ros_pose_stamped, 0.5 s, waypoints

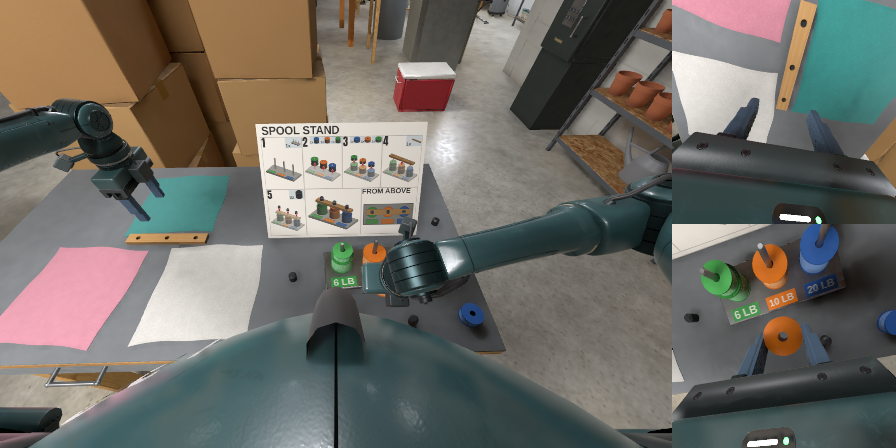R 343 -99 908, 35 1 -94, 0 -100 0, 45. L 525 435 955, -1 -1 -100, 100 1 -1, 67. Base. Head 0 50. Camera 106 0 1388, 64 0 -77, 0 -100 0
right_pose: {position: {x: 0.3434, y: -0.0991, z: 0.9079}, orientation: {x: -0.984, y: -0.002, z: -0.178, w: 0.003}}
right_gripper: {position: 0.0455}
left_pose: {position: {x: 0.5253, y: 0.4349, z: 0.9551}, orientation: {x: -0.703, y: -0.711, z: 0.006, w: 0.001}}
left_gripper: {position: 0.0672}
base: {forward: 0.0000, left: 0.0000, turn_left: 0.000}
head: {pan: 0.000, tilt: 0.879}

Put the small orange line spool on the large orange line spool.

right_pose: {position: {x: 0.4096, y: -0.0955, z: 0.9348}, orientation: {x: -0.984, y: -0.002, z: -0.178, w: 0.003}}
right_gripper: {position: 0.0406}
left_pose: {position: {x: 0.5253, y: 0.4350, z: 0.9550}, orientation: {x: -0.703, y: -0.711, z: 0.006, w: 0.001}}
head: {pan: 0.000, tilt: 0.876}
